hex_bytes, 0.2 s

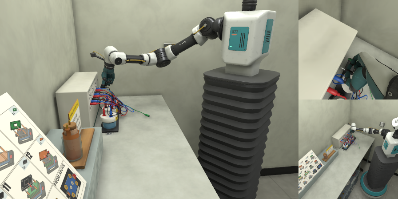R -285 364 1264, -20 89 -40, -14 38 91, 1, tips 17 35 107, 18 56 109, 7 45 62, -10 43 56, -22 42 51. Base. Camera 512, 0 33 95, 100 0 0

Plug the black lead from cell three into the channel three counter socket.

8387FE808800800800FEE800800800800800800800800800800800800800800800800800800
